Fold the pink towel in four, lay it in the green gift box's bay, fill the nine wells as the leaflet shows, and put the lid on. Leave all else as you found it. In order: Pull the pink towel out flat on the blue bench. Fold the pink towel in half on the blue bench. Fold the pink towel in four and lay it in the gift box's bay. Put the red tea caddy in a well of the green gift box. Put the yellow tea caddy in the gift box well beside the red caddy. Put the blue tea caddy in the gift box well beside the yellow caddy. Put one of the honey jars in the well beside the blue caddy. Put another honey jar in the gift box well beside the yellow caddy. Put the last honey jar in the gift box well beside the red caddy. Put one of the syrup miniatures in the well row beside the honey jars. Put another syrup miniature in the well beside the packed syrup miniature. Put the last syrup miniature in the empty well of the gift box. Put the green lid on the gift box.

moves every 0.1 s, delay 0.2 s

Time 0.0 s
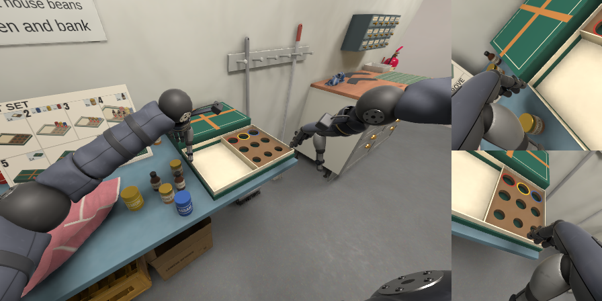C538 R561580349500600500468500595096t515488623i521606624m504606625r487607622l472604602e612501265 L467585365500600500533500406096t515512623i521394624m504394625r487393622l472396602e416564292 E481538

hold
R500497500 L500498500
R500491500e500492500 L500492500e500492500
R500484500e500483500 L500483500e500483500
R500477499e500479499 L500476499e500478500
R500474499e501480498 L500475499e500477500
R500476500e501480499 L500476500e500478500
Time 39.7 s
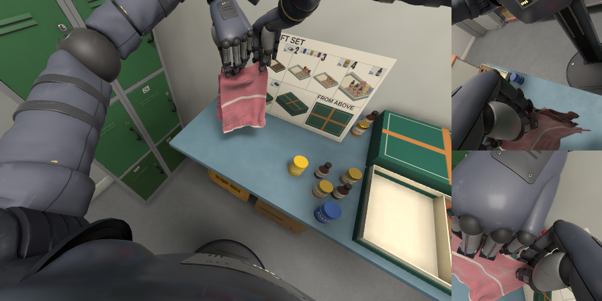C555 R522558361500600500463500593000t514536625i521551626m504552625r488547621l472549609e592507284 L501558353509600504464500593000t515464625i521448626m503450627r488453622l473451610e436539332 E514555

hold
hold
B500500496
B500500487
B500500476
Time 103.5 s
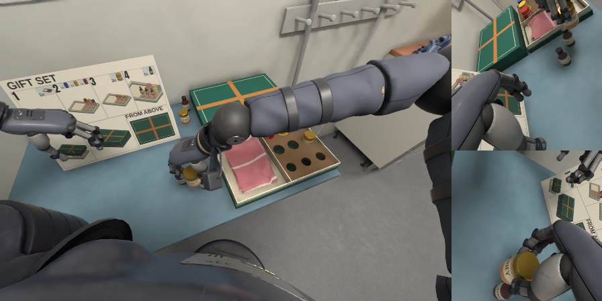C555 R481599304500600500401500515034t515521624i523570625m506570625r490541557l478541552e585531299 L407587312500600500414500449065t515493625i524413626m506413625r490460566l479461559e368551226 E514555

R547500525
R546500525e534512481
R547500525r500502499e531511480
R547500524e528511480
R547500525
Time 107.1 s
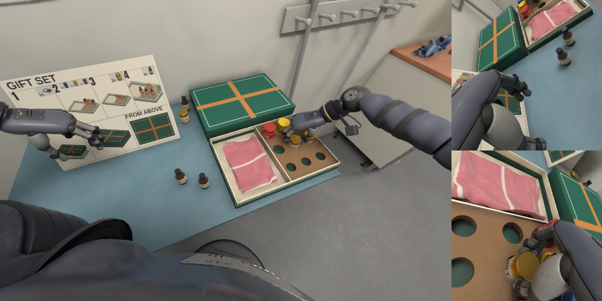C555 R566625350500600501401499515034t514521624i523569625m506570625r490543555l478542551e618561277 L407587312500600500414500449065t515493625i524413626m506413625r490460566l479461559e368551226 E514555

R500498499t500506499i500497499m500497499
R500497500t500499500i500501500m500501500
R500495500t500498500i500502500m500502500
R500485500t500497500i500503500m500503500
R500474500t500497500i500504500m500504500e503484499
R501464500500503500500t500490500i500512500m500512500r500498504l500498504
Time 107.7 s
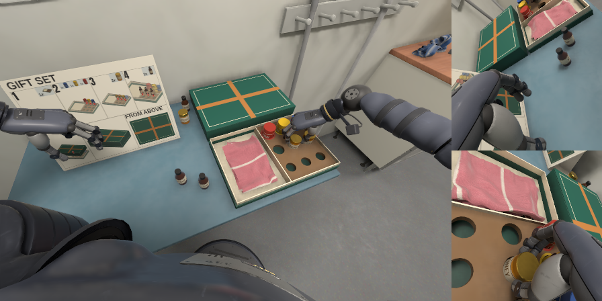C555 R566620350499600501401499515041t514517624i524572625m506573625r490543555l478542551e618559277 L407587312500600500414500449065t515493625i524413626m506413625r490460566l479461559e368551226 E514555

R501459500500507500500t501492500i500511500r500499503l500499503
R502468502500515500500r500498507l501498506
R503481503499522501500i500503500m501503500r500499504l501499502
R503492504499526501500l500500502e510488486
R503497505500527500500r500500502l500500502e508485488
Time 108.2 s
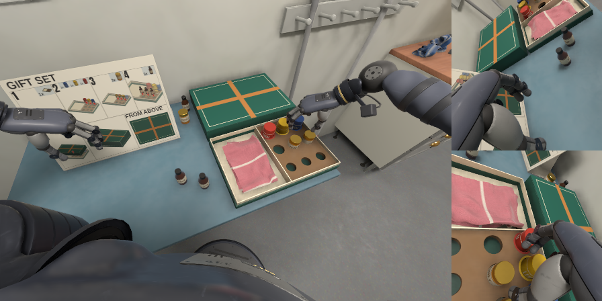C555 R567604351499600501409499540060t515509624i524584625m506585626r490541562l479540556e622550273 L407587312500600500414500449065t515493625i524413626m506413625r490460566l479461559e368551227 E514555

R503500504500527500500
R503500504500527500500r500500502
R503500504500527500500r500500502l500500502
R503500504500528500500r500500502
R503500504500528500500e498483500
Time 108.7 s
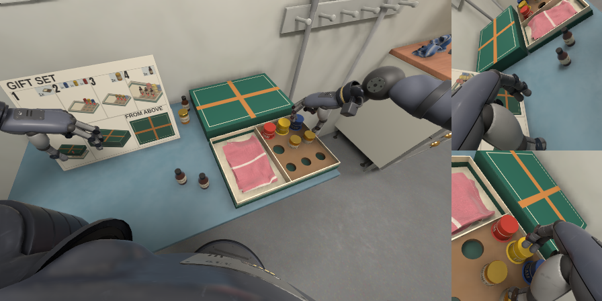C555 R569604353500600501436499577061t515509624i524584625m507585626r490541565l478540558e625543268 L407587312500600500414500449065t515493625i524413626m506413625r490460566l479461559e368551226 E514555

R503500504500527500500l501499501e495484504
R503500504499527500500
R503500504499528500500
R503499505500527500500
R503500504501525500500
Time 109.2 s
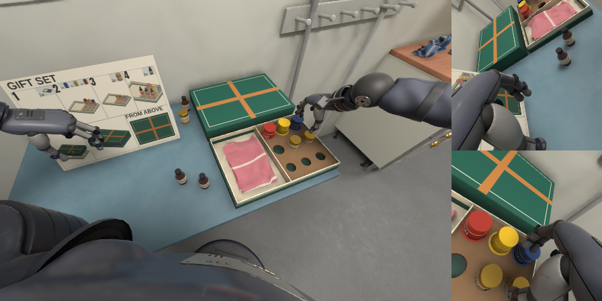C555 R570605355500600500488500599061t515509624i524584625m507585626r490541566l479539560e623536270 L407587312500600500414500449065t515493625i524413626m506413625r490460566l479461559e368551226 E514555

R502500503500520500500
R501500502500514500500
R501500501500508500500
R500500500
hold
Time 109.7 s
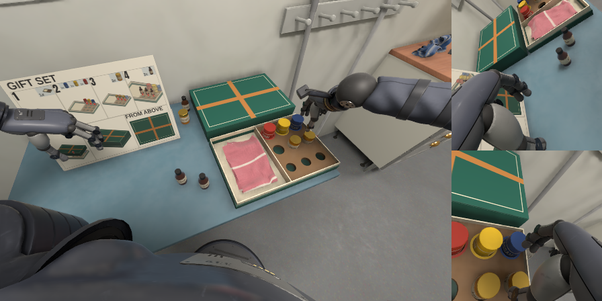C555 R571605357500600500516500599061t515509624i524584625m507585626r490541566l479539560e620536274 L407587312500600500414500449065t515493625i524413626m506413625r490460566l479461559e368551226 E514555

hold
hold
B500500506
B500500517
B500500531
R498499500 L498500499 B500500542
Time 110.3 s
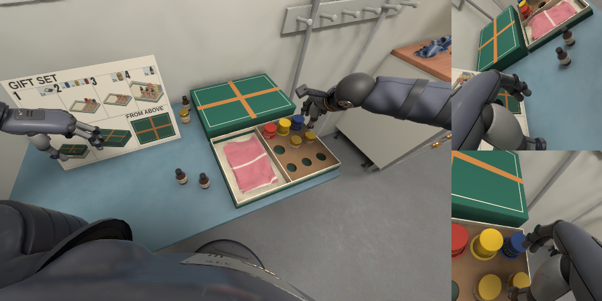C555 R571605357500600500516500599061t515509624i524584625m507585626r490541566l479539560e620536274 L407587312500600500414500449065t515493625i524413626m506413625r490460566l479461559e367551226 E514555

B500500552
R498500501 B500500560
L500500499500499500500 B500500567
B500500572
B500500575
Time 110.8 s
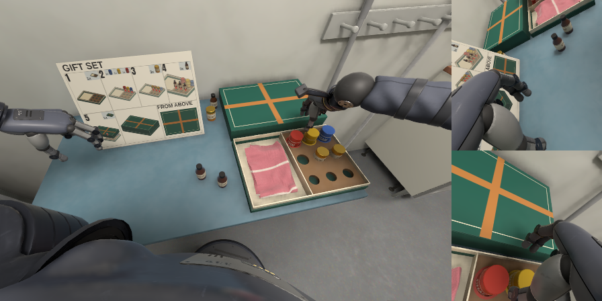C555 R571605357500600500516500599061t515509624i524584625m507585626r490541566l479539560e621536270 L406587311500600500415500448065t515493625i524413626m506413625r490460566l479461559e368551229 E514555

R500499500500499500500 L499500500 B500500576
B500500575
B500500572
B500500566
B500500559
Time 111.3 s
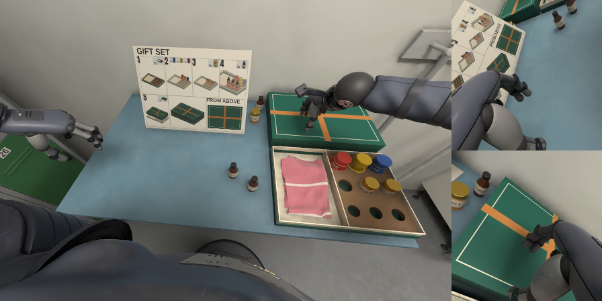C555 R571604357500600500515500599061t515509624i524584625m507585626r490541566l479539560e621536271 L406587311500600500415500448065t515493625i524413626m506413625r490460566l479461559e368551229 E514555

R501500499 B500500551
B500500541
B500500529
L502500500 B500500517
R502500499500501500500 L502499501500501500500
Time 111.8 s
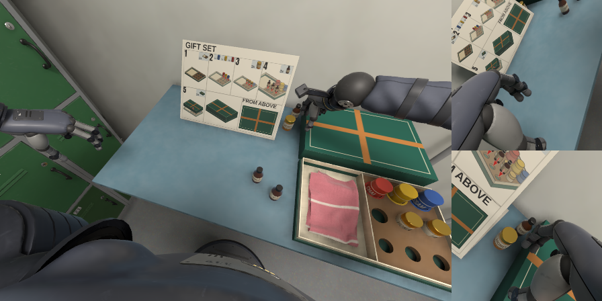C555 R571604357500600500515500599061t515509624i524584625m507585626r490541566l479539560e620536274 L406587311500600500415500448065t515493625i524413626m506413625r490460566l479461559e368551226 E514555

hold
hold
hold
hold
hold
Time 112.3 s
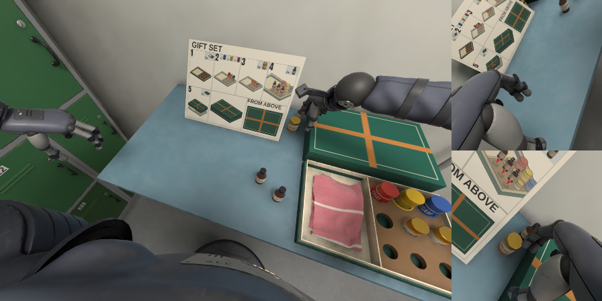C555 R571604357500600500516500599061t515509624i524584625m507585626r490541566l479539560e620536274 L406587312500600500414500449065t515493625i524413626m506413625r490460566l479461559e368551226 E514555

E487500
E462500
E433500
E416500
E420500
E445500
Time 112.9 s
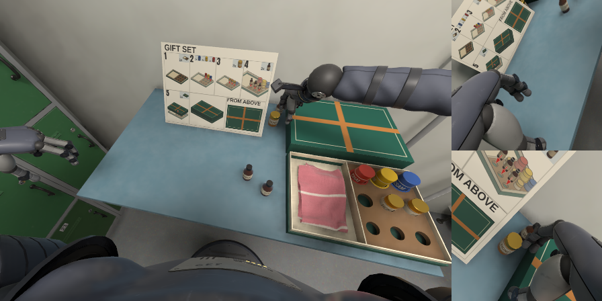C555 R534604371500600500488500599061t515509624i524584625m507585626r490541566l479539560e604536305 L388587283500600500432500427065t515493625i524413626m506413625r490460566l479461559e374551190 E498555

hold
hold
hold
hold
hold
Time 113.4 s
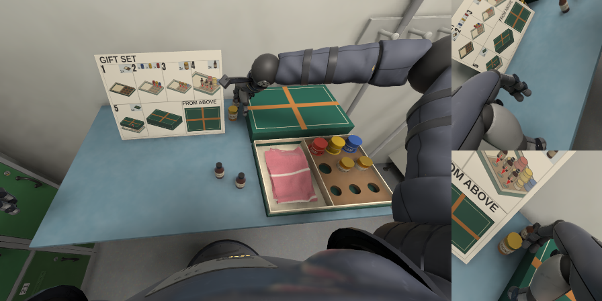C555 R514604375500600500474500597061t515509624i524584625m507585626r490541566l479539560e593536319 L382587266500600500443500418065t515493625i524413626m506413625r490460566l479461559e382551173 E490555

hold
R496504512
R491509525
R486515536
R485518541e469512514
R489518531
R494516517
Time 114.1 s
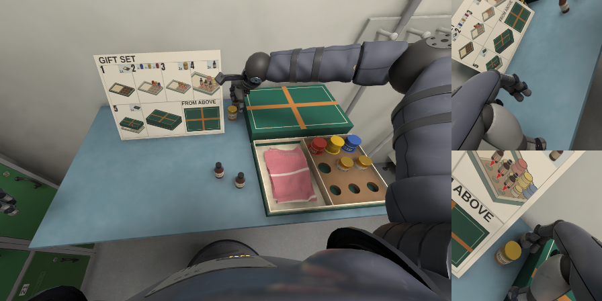C555 R509610389500600500474500597061t515509624i524584625m507585626r490541566l479539560e582540324 L382587266500600500443500418065t515493625i524413626m506413625r490460566l479461559e382551173 E490555

R498510507
hold
hold
hold
R500509501t500505500i500496500m500496500
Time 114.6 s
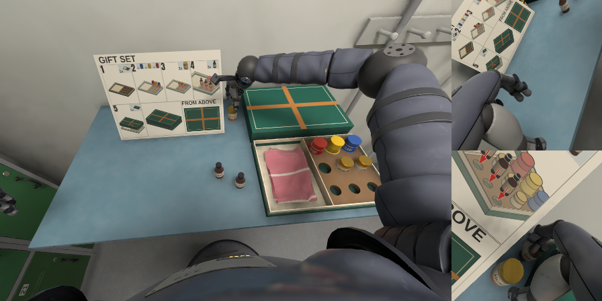C555 R507615394500600500474500597061t515509624i524584625m507585626r490541566l479539560e578544326 L382587266500600500443500418065t515493625i524413626m506413625r490460566l479461559e382551173 E490555

R501518501t500506500i500495500m500495500
R501522501i500495500m500495500
R501520501t500504500i500495500m500495500
R500516500t500504500i500495500m500494500
R499511499t500504500i500495500m500494500
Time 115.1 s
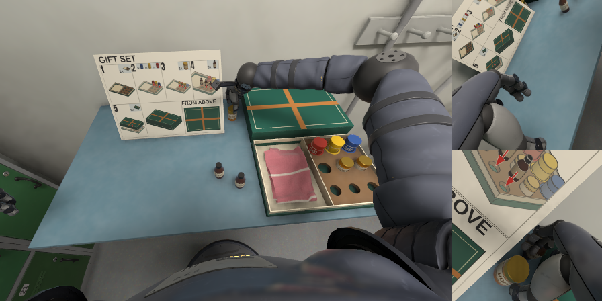C555 R507623394500600500474500597050t515515624i524579625m507579626r490541566l479539560e577548327 L382587266500600500443500418065t515493625i524413626m506413625r490460566l479461559e382551173 E490555

R500506499t500504500i500495500m500494500e499501501
Rt500504500i500495500m500494500e499498500
Rt500504500i500495500m500494500
Rt500499500i500498500m500494500
Rt500507499i499497499m500497498r500500499l500501499
